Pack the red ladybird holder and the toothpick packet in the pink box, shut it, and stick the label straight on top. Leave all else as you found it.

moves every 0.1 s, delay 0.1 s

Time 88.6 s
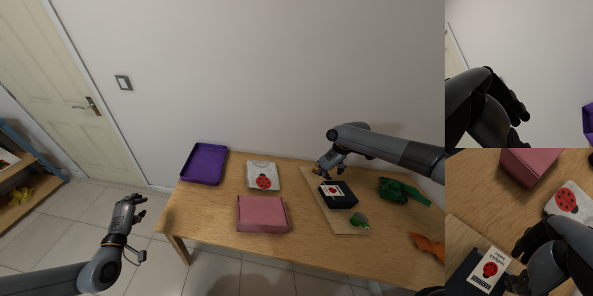C541 R625631354557582501418557499026t517525623i525568624m506568624r487540566e618550273 L424631321502557582511582443035t511501623i524452624m506449624r487451621e373561235

hold
L499503506
hold
hold
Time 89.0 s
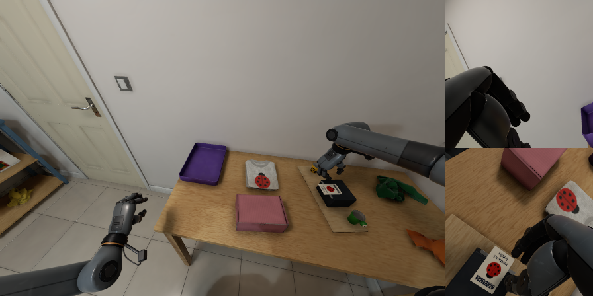C541 R625631354557582501418557498026t517525623i525568624m506568624r487540566e618550273 L424631321502557582511581443035t511501623i524452624m506449624r487451621e373561235

hold
R499512501
R499525503
R499530502
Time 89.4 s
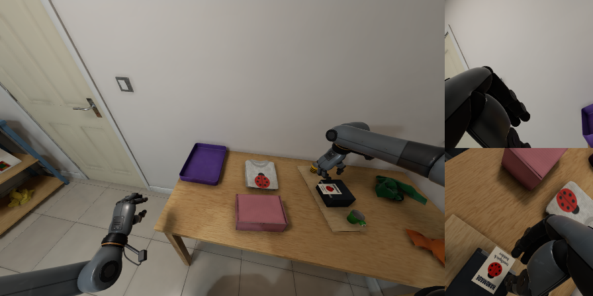C540 R625632355557582501418557499026t517525623i525568624m506568624r487540566e618551276 L424631322502557582511582443035t511501623i524452624m506449624r487451621e373562237

R500530500
R499527499
R499521499
R500511500
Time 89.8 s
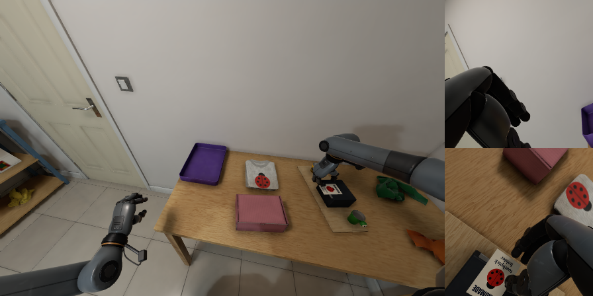C540 R624645355557582501418557499026t517525623i525568624m506568624r487540566e616557278 L424631321502557582511582443035t511501623i524452624m506449624r487451621e373562236

R500504500
hold
hold
hold
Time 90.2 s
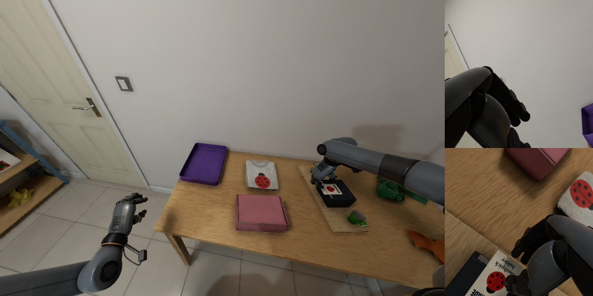C540 R624648355557582501418557499026t517525623i525568624m506568624r487540566e615559278 L424631321502557582511582443035t511501623i524452624m506449624r487451621e373562236

hold
R500507500
R500515500
R500519500
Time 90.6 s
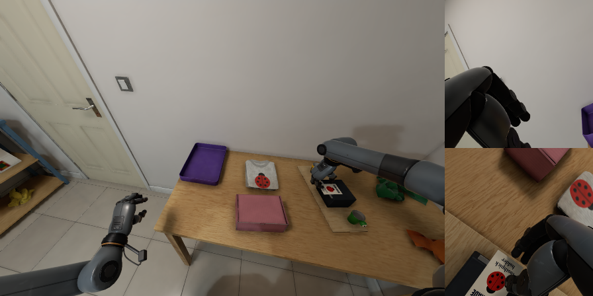C540 R624649355557582501418557499026t517525623i525568624m506568624r487540566e615559278 L424631321502557582511582443035t511501623i524452624m506449624r487451621e373562236

R500518500
R500515500
R500512500
R500506500
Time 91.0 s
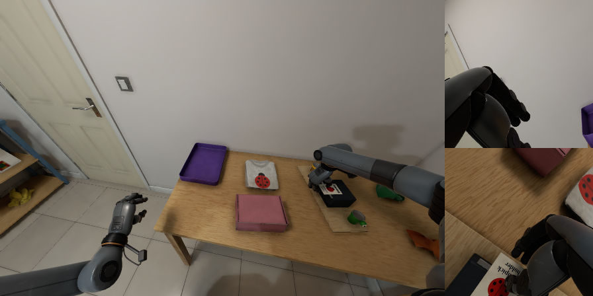C540 R624657355557582501418557499026t517525623i525568624m506568624r487540566e613564280 L424631321502557582511582443035t511501623i524452624m506449624r487451621e373562236

hold
hold
hold
R501500500t500504500i500496500m500496500
hold
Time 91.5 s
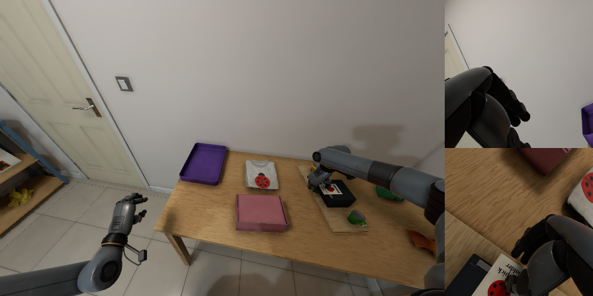C540 R624658355557582501418557499026t517525623i525568624m506568624r487540566e613564280 L424631321502557582511582443035t511501623i524452624m506449624r487451621e373562236

R501500500t500504500i500496500m500496500
R501499500t500503500i500496500m500496500
R502499499t500503500i500496500m500496500
Rt500503500i500496500m500496500
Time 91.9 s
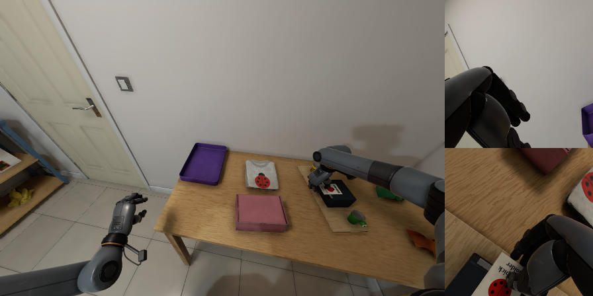C540 R625658355557582501418557499016t517530623i525563624m506563624r487540566e613565280 L424631321502557582511582443035t511501623i524452624m506449624r487451621e373562236

R501499500t500503500i500496500m500496500
R501499500t500503500i500496500m500496500
R502499500t500503500i500496500m500496500
Rt500504500i500495500m500496500
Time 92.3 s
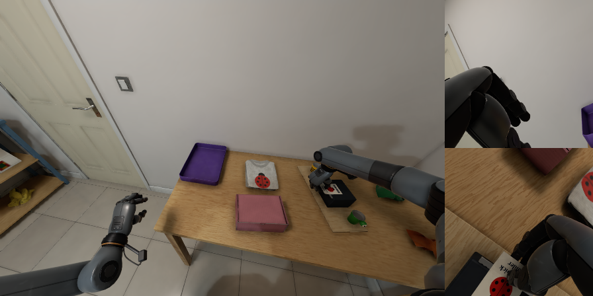C540 R625658355557582501418557499008t517533623i524558624m506558624r487540566e613564280 L424631321502557582511582443035t511501623i524452624m506449624r487451621e373562236

R501500500t500504500i500495500m500496500
R502498500t500504500i500495500m500496500
R505492500t500501500i500499500m500501500
R510486500t501504499i500498499m500499499r500500499e503490498
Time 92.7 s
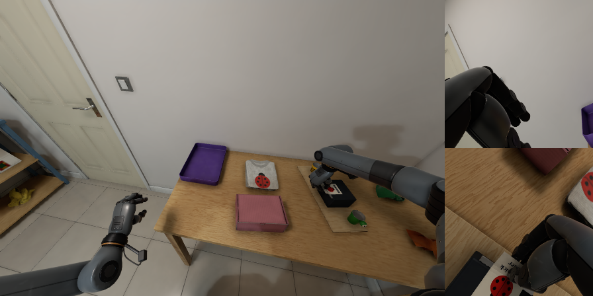C540 R626657355557582501418557499001t517536624i524554625m506554625r487540566e613564280 L424631321502557582511582443035t511501623i524452624m506449624r487451621e373562236

R514479500t501507497i500497498m500498498r500500497e504487498
R516472500t501508497i500496498m500496498
R517466500r500500497
R518464500i500496499m500496499r500500497
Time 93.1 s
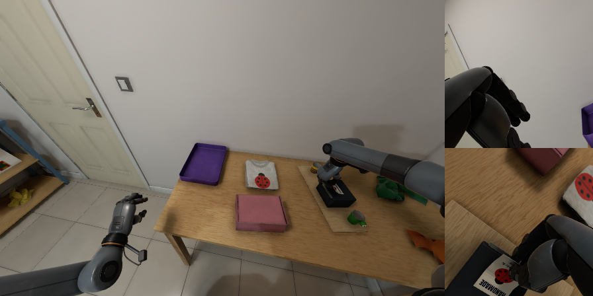C540 R632647355557582501418557499000t517540622i524552624m506553623r487540564e615559279 L424631321502557582511582443035t511501623i524452624m506449624r487451621e373562236

R519466500
R517471501m500497499r500500497
R510482501t500507498i500495498r500500497
hold
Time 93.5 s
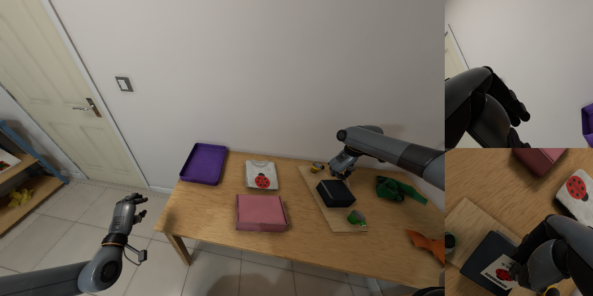C540 R639633356557582502418557499000t517539622i524552624m506552624r487540560e617554277 L424631321502557582511582443035t511501623i524452624m506449624r487451621e373562236

Rr500501498
R500500500
R498500499500501499500
R484499496500507500500t501507498r500501499
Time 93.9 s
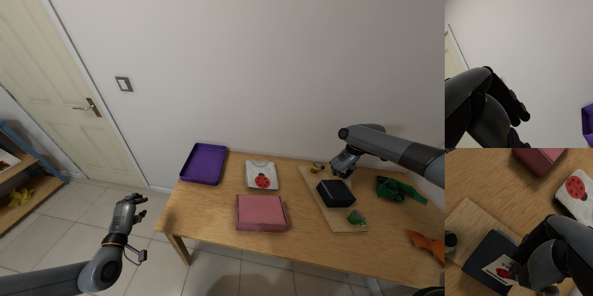C540 R640633356557582501418557499000t517539623i524552624m506553624r487541558e617554276 L424631321502557582511582443035t511501623i524452624m506449624r487451621e373562236

R469499492501515502500
R455498489503522502500e507486487
R446498486503526502500
R441497485503528503500
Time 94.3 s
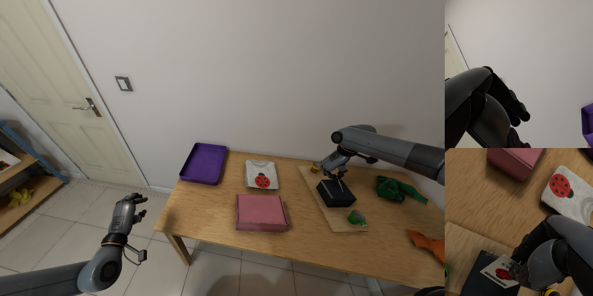C540 R624632351555583489420556521000t517539623i524552624m506553624r487542557e619549272 L424630321502557582511582443035t511501623i524452624m506449624r487451621e373561236

R440497485503529504500
R440498485503530504500
R440498485503530504500
R440498484503530504500
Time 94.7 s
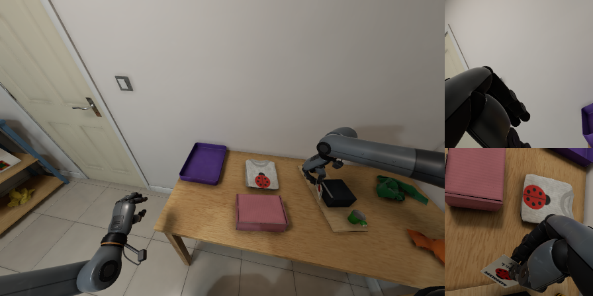C540 R598630344542586472434551556000t517539623i524552624m506553624r487542557e621546267 L424630321502557582511582443035t511501623i524452624m506449624r487451621e373561236

R440497484503530503500
R440497484503530503500
R440498484503530504500e497503508
R442498484503529504500e495504512
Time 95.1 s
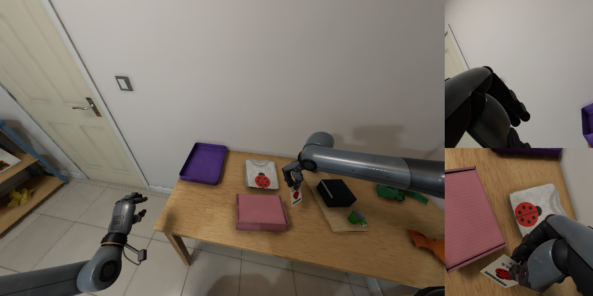C540 R571629337523589461463545581000t517539623i524552624m506553624r487542557e622546267 L424630321502557582511582443035t511501623i524452624m506449624r487451621e373561236

R445498485503528503500
R452500486503525503500
R461503489502520503500
R474512493501513502500
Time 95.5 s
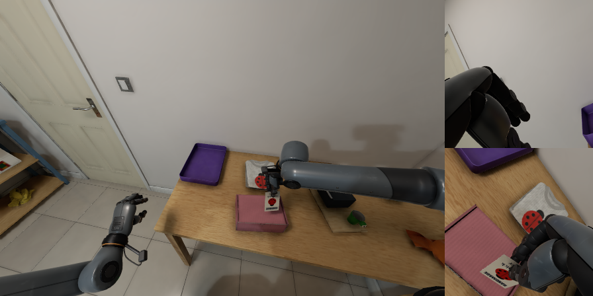C540 R548630330504591460495540591000t517539623i524552624m506553624r487542557e619551273 L424631321502557582511582443035t511501623i524452624m506449624r487451621e373562236

R486519496501507501500
R496514498
R499505499
hold
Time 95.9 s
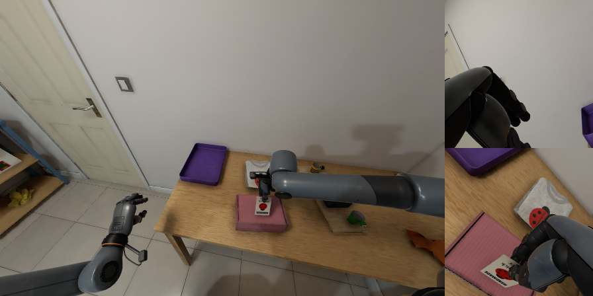C540 R542636328499592460503540592000t517539623i524552624m506553624r487542557e616556277 L424631321502557582511582443035t511501623i524452624m506449624r487451621e373562236

hold
R501507501494500499500
R501515503488500498500
R500518504491500499500
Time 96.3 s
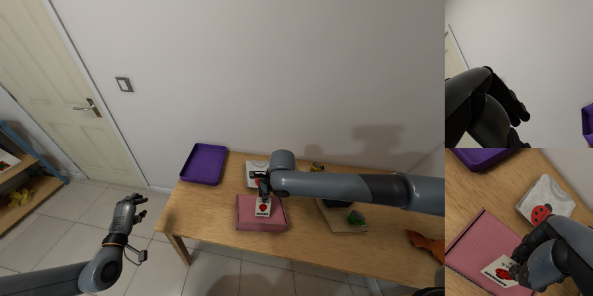C540 R543638329500589455504545589000t517539623i524552624m506553624r487542557e616557278 L424631322502557582511582443035t511501623i524452624m506449624r487451621e373562237

R499517504498500500500
R500515506502500500500
R501513510505500500500
R501513511509500499500
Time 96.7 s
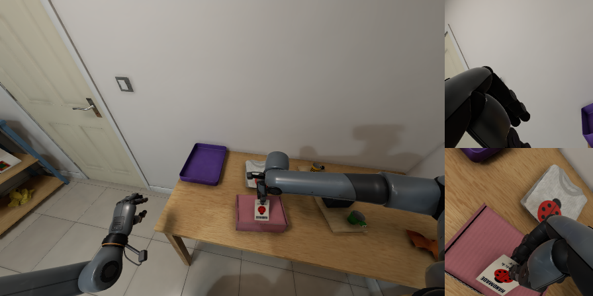C540 R542645331501588452504548588000t517539623i524552624m506553624r487542557e613561281 L424631321502557582511582443035t511501623i524452624m506449624r487451621e373562236

R501514510514500499500e502507496
R500513507518500500500m500496498r500501499
R500511503521500500500
R500510499521500499500
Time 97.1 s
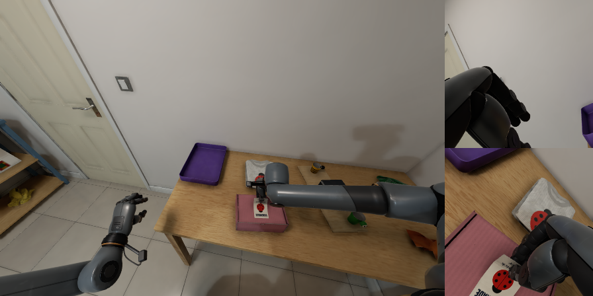C541 R543651335502596473504527596000t517539623i524552624m506553624r486542557e613565280 L424631321502557582511582443035t511501623i524452624m506449624r487451621e373562236

R500509498519500499500
R499505499512500500500
hold
hold
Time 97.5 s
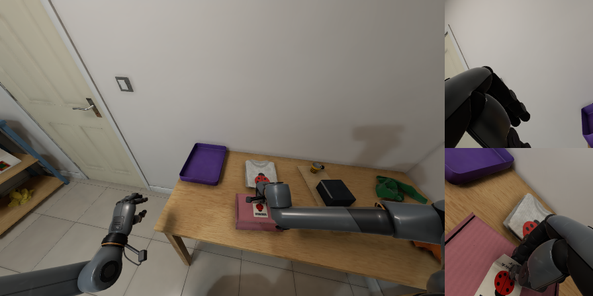C540 R542653336502600495505505600000t517539623i524552624m506552623r486543556e615570275 L424631322502557582511582443035t511501623i524452624m506449624r487451621e373562236

hold
Rt504495500i500499500m500499500
Rt503490502i500499500m500499500
Rt503490502i500501500
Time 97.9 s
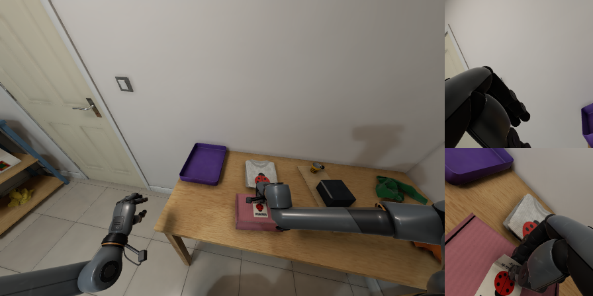C540 R543653336502600495505505600000t518537623i524551624m506552624r486543556e616570274 L424631321502557582511582443035t511501623i524452624m506449624r487451621e373562236

Rt503490502m500501500
Rt503490501i500502500m500501500
Rt501491501i500501501
Rt499492500
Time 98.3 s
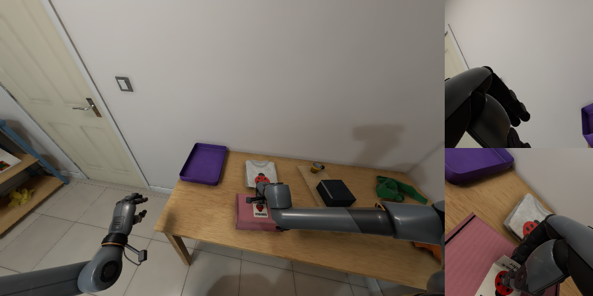C540 R543654336502600495505505600011t522525625i524551623m506552624r486543556e616571274 L424631321502557582511582443035t511501623i524452624m506449624r487451621e373562236

Rt498492500
Rt499493500
Rt499493500
Rt499493499
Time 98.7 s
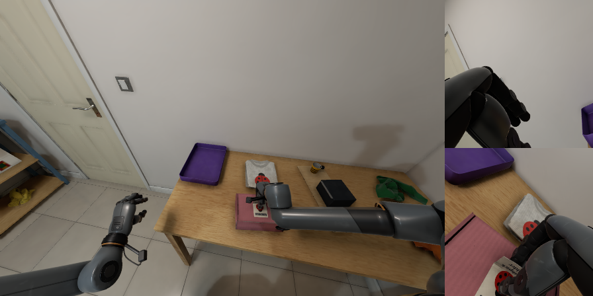C540 R543654336502600495505505600019t521516625i524550624m506552623r486543556e616570274 L424631321502557582511582443035t511501623i524452624m506449624r487451621e373562236

Rt499494499
R500501500501500500500t499494499
R500501499504500500500
R500501498508500500500
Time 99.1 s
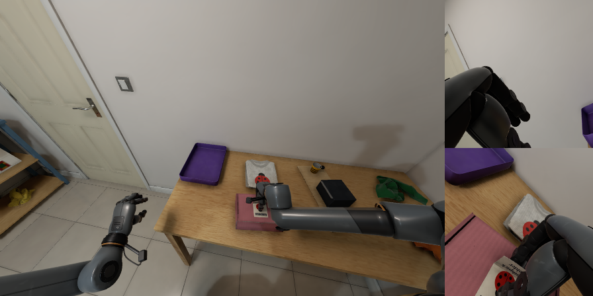C540 R543654336502600496505504600027t520508624i524551624m506552623r486543556e616571274 L424631321502557582511582443035t511501623i524452624m506449624r487451621e373562236

R500501498510500500500
R500501498510500499500i500501500
R500501498510500499500
R500501498510500499500e501506495
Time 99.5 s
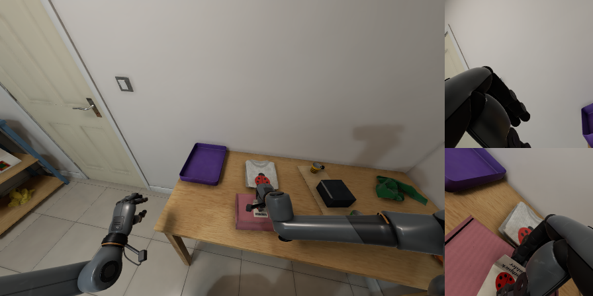C540 R542654336503599510505490599028t519507624i524551624m506552623r486543556e616573271 L424631321502557582511582443035t511501623i524452624m506449624r487451621e373562236

R500501498509500500500t500501500
R500502499508500500500
R500501499505500500500
Rt500499500
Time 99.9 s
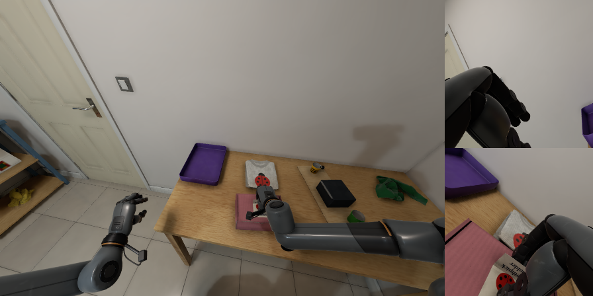C540 R542654335503597522505478597028t519508624i524552624m506553624r486543556e617576269 L424631322502557582511582443035t511501623i524452624m506449624r487451621e373562236

Rt500498500
Rt500497500
Ri500502500m500503500
hold
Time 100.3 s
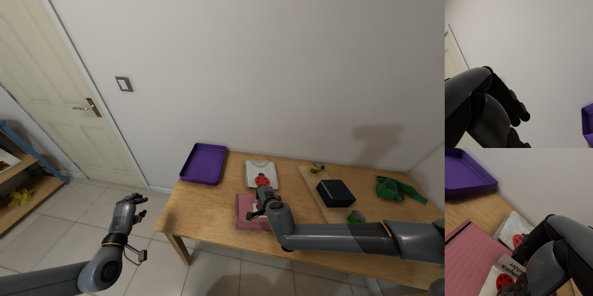C540 R542653336503597523505477597029t519507624i524552624m506553624r486543556e617576269 L424631321502557582511582443035t511501623i524452624m506449624r487451621e373562236

Rt500498500
Ri500505502m500504501
Rm500504501
R501503500t500499500i500505501m500504501
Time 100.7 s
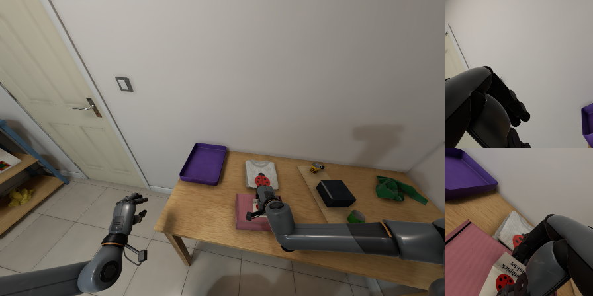C540 R542653336503597523505477597034t519506624i524556625m506557624r486543556e617576269 L424631321502557582511582443035t511501623i524452624m506449624r487451621e373562236

Ri500505501m500504501
Ri500505501m500504501
Rt501500500i500505501m500504501
Ri500505501m500504501
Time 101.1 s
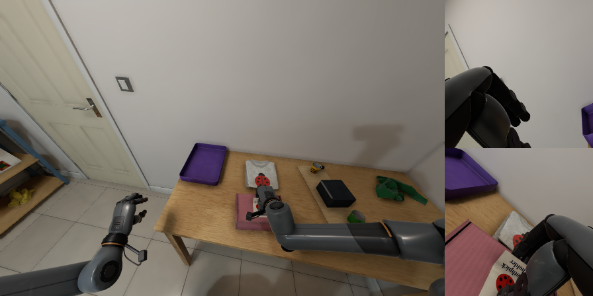C540 R542653336503597523505477597039t519506624i525562627m506562625r486543556e617576269 L424631322502557582511582443035t511501623i524452624m506449624r487451621e373562236

Rt500501500i500505501m500504501
Rt500502500i500505501m500504501
Ri500505501m500504501
Rt500503500i500505500m500504500
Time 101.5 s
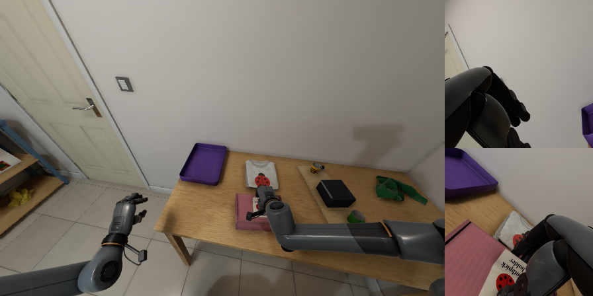C540 R542653336503597523505477597044t519507624i525568628m506567626r486543556e617576269 L424631322502557582511582443035t511501623i524452624m506449624r487451621e373562236

Rt501503500i500505500m500503500
Rt501504500i500505500m500503500
Rt501505500i500505500m500504500
Ri500505500m500504500
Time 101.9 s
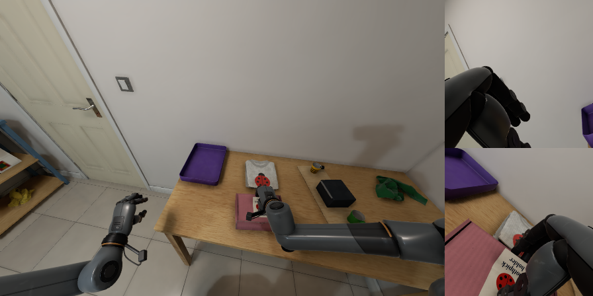C540 R542654335503597523505477597048t519507624i526574628m506571627r486543556e617576269 L424631322502557582511582443035t511501623i524452624m506449624r487451621e373562236

Rt501505500i501505500m500504500
Rt501505500i501505500m500505501
R501501501i501505500m500505501
R501498502t500503500i501505500m500504500
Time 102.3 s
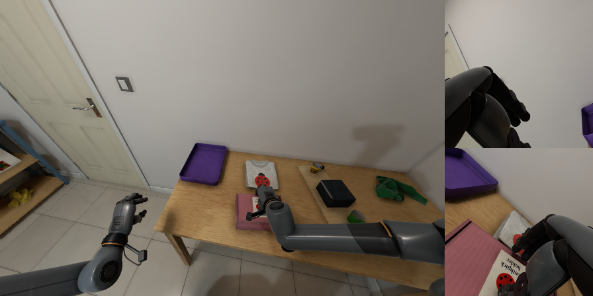C540 R543654335503597523505477597051t520510624i526580628m506576627r486543556e617576269 L424631322502557582511582443035t511501623i524452624m506449624r487451621e373562236

R500494503t500501500i501505500m500504500
R500492508t500497500i500505500m500504500
R500494513t500496500m500504500
R500500515t499496500i500502500m500504500
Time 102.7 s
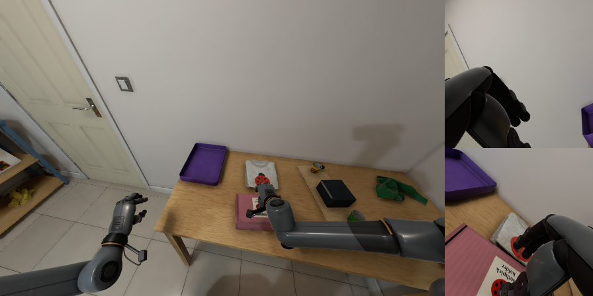C540 R543651338503597523505477597056t520511624i527587628m506581627r486543556e617576269 L424631321502557582511582443035t511501623i524452624m506449624r487451621e373562236

R501506513t499497500i500502500m500504500
R501508507i500502500m500504500
R500506502i500502500m500504500
R500504499i500502500
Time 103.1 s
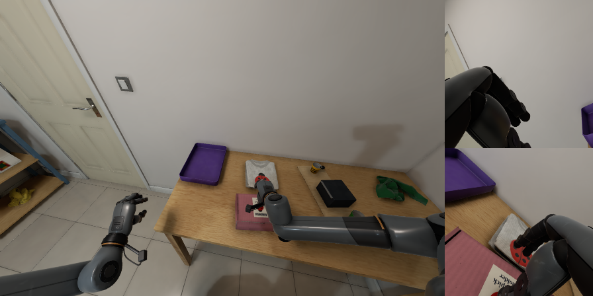C540 R543653342503597523505477597064t518508624i527589628m506586627r486543556e616577271 L424631321502557582511582443035t511501623i524452624m506449624r487451621e373562236

R500503499t501499500i500502499m500503499e500499502
R501499500t501497500m500503499
R501495502t501496500i500502499m500503499
R500492507i500502499m500504499
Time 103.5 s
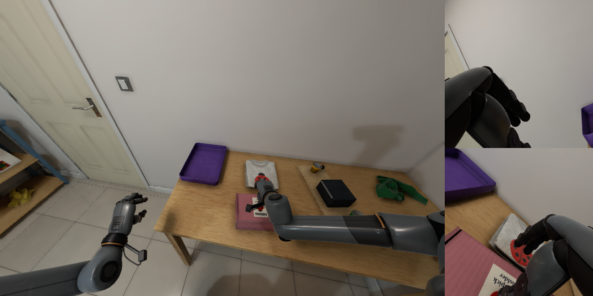C540 R543653342503597523505477597067t519507624i528591627m506590626r486543556e616576271 L424631321502557582511582443035t511501623i524452624m506449624r487451621e373561236

R500494512t500499500i500504499m500504499
R500500513t500501500i500505499m500504500
R501506511i501505499m500505500
R501508507t500502500i501505499m500504500
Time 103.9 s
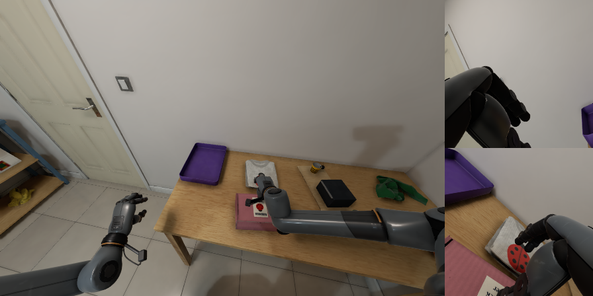C540 R543651347503597523505477597073t519505624i528595626m506594626r486543556e615575273 L424631321502557582511582443035t511501623i524452624m506449624r487451621e373561236

R500507502i500504499m500503499
Rm500503499
R501504499m500503499
R501500499
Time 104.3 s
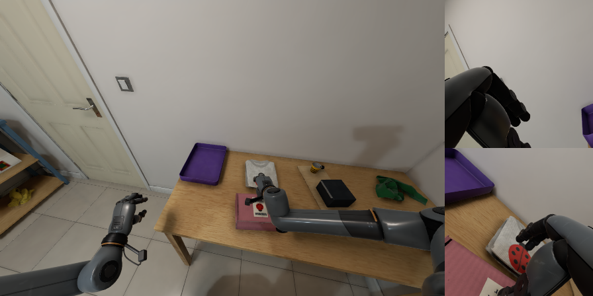C540 R543653348503597523505477597076t518507623i528600625m506599625r486543556e614576274 L424631322502557582511582443035t511501623i524452624m506449624r487451621e373562237

R501497496
R499494482e505495494
R499495467e508494489
R499501463
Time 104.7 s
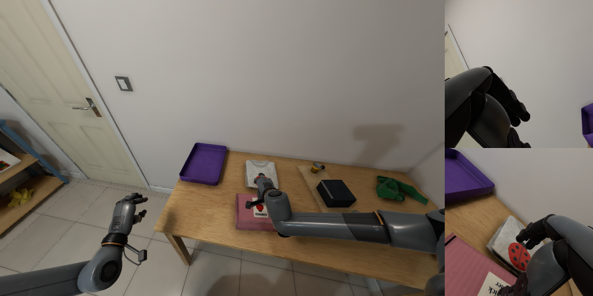C541 R543651342503597523505477597076t519507624i528600625m506600625r486543556e615575272 L424631321502557582511582443035t511501623i524452624m506449624r487451621e373562236

R499506469
R499508483
R500507496
hold
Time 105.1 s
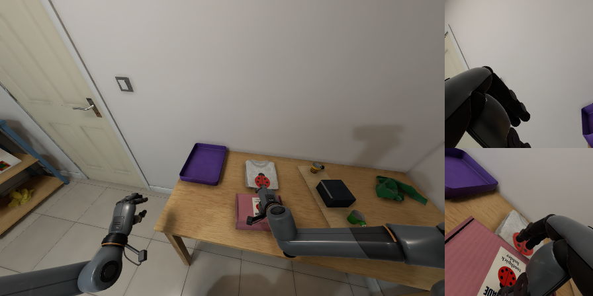C540 R543654332503597523505476597077t519507624i528600625m506600625r486543556e618576268 L424631321502557582511582443035t511501623i524452624m506449624r487451621e373562236

R500503500
hold
Rt501500500
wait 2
R500489501
R502476500502500500500
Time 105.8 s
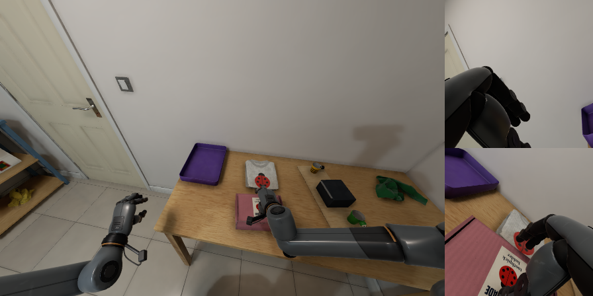C540 R542654332503597523505477597076t518508623i528600625m506600625r486543556e618576268 L424631322502557582511582443035t511501623i524452624m506449624r487451621e373562236

R512467498510499501500
R523466494518498502500e518472474
R534472491526498504500e518471467
R540481490531498505500e514477468
